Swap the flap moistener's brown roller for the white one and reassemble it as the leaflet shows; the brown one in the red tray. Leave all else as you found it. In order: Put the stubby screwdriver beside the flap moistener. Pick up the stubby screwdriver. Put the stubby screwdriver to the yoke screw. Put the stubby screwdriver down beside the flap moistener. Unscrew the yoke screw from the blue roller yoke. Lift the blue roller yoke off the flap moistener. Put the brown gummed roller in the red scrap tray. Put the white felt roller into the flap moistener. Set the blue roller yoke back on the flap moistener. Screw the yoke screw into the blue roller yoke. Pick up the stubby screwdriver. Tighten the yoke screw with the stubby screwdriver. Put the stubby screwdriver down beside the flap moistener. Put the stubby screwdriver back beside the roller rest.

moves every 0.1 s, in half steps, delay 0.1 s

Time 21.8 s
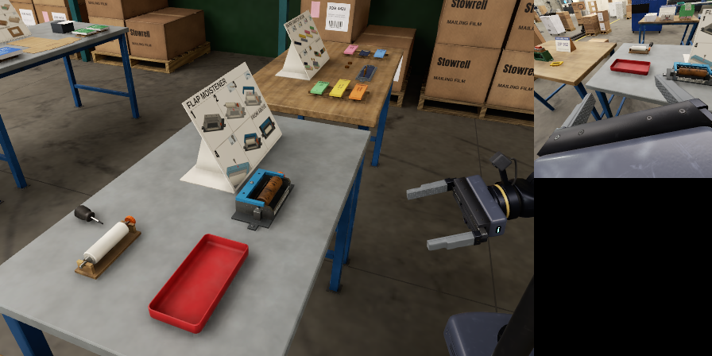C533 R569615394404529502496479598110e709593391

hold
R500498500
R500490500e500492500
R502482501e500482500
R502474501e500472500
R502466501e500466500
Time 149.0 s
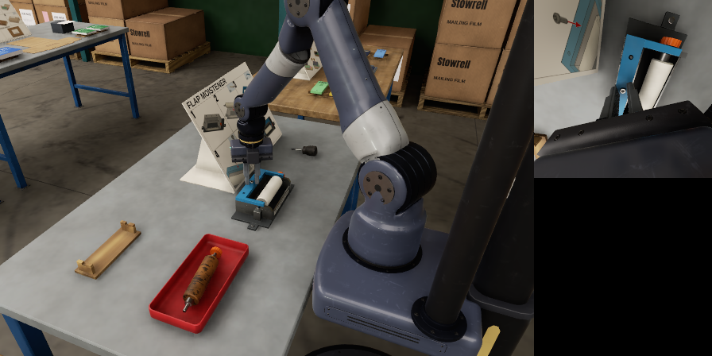C533 R490657488500600501594500534017e522529451

R503498499500460500500
hold
R502500501500500500500
R500500500
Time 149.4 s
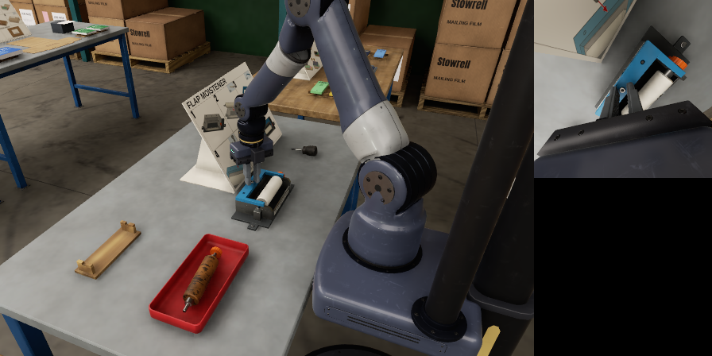C533 R491657488500600501587499550017e523529451

hold
R501498498500500500483
hold
hold
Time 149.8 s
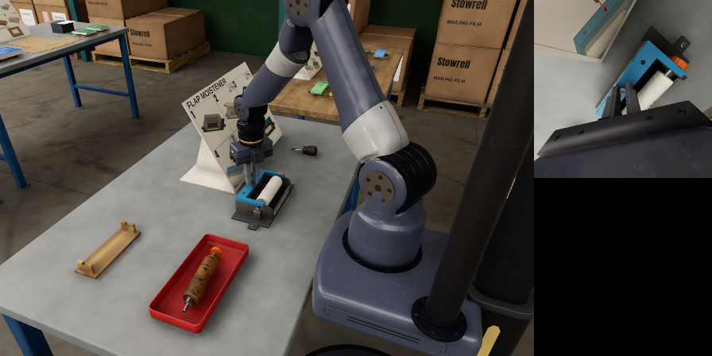C533 R490657487500600501587499550010e522529451

hold
R502500501500524500500
R502500501502564501500
R502500501502594501500
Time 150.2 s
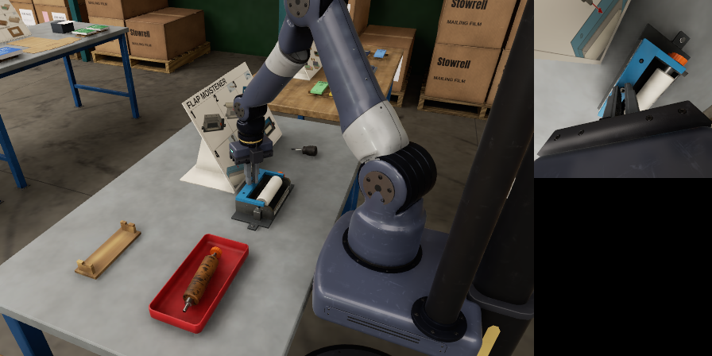C533 R490657487500600501598499521010e522529451

R502500501502604501500
R502500501501604503500
R502500501501602503500
R502500501500604500500
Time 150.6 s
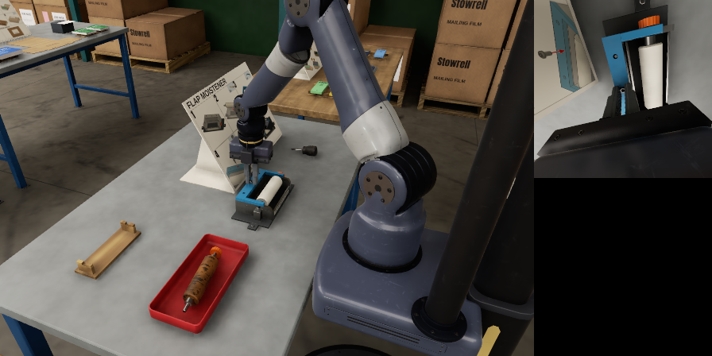C533 R490657487500600501584500446010e522529451

R502500501500604500500
R502500501502606501500
R502500501502604501500
R502500501502604501500
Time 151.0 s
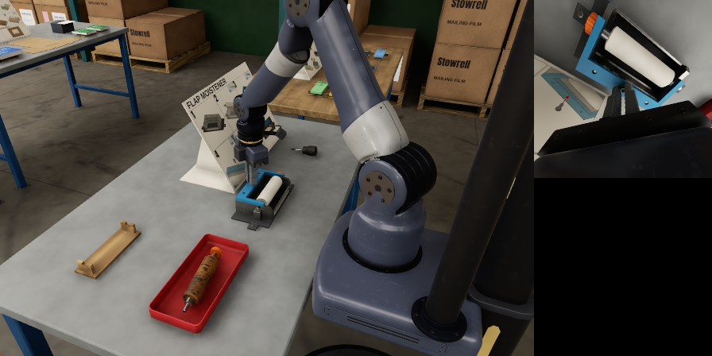C533 R490657488501600501531500405010e522529451

R503500499502604501500
R503500499501604503500
R503500499501604503500
R503500499500606500500
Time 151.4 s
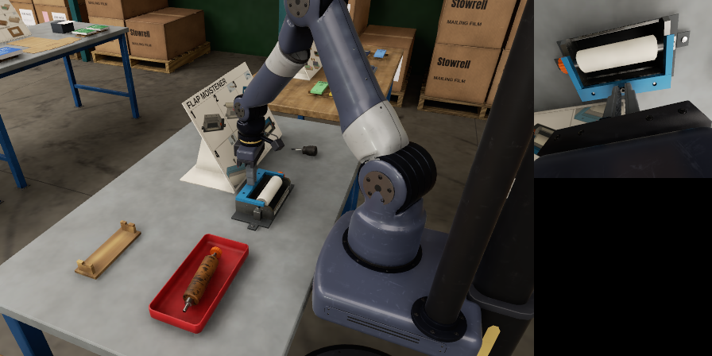C533 R490657488500600501446501416010e522529451

R503500499500604500500
R502500501500604500500
R502500501501604503500
R502500501501604503500
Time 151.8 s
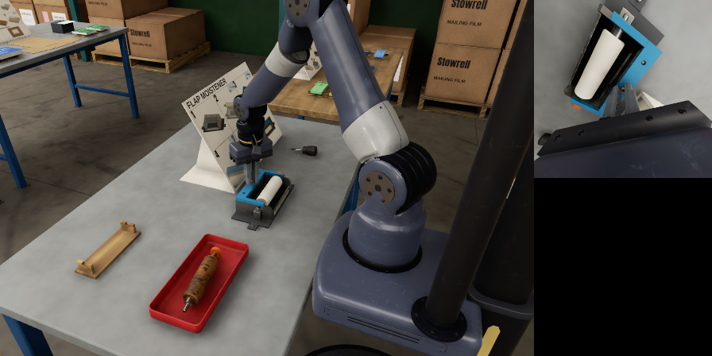C533 R490657488500600501403500478010e522529451

R502500501502606501500
R502500501500604500500
R502500501502604501500
R502500501502604501500
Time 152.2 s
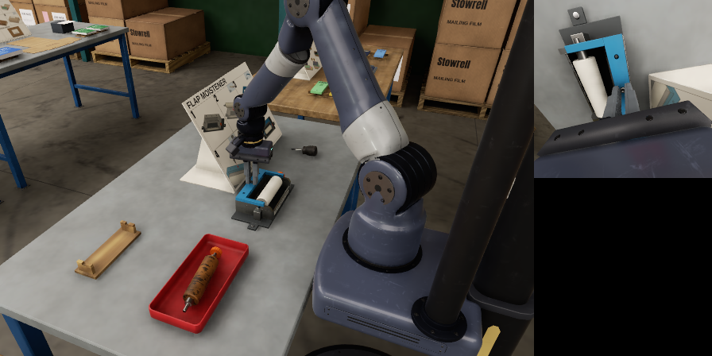C533 R490657488501600500410500544010e522529451

R502500501501604503500
R502500501501604503500
R502500501502606501500
R502500501502604501500
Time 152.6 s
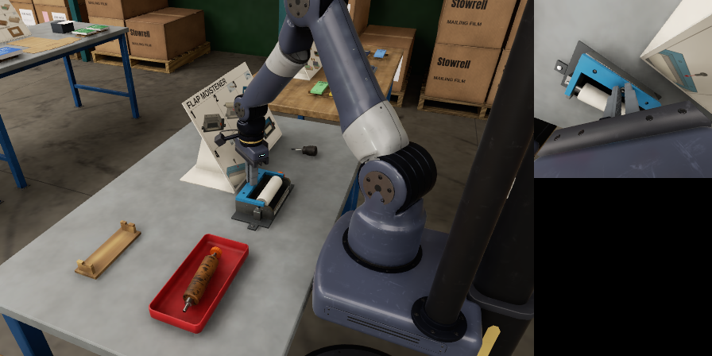C533 R490657488500600500477500597010e522529451

R502500501502604501500
R502500501502604501500
R502500501502604501500
R502500501502580501510
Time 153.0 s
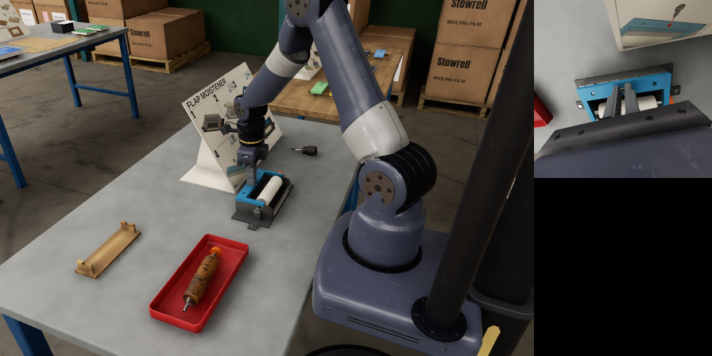C533 R490657488500600500544499590010e522529451

R502500501500540500508
hold
hold
R500500500502476501500
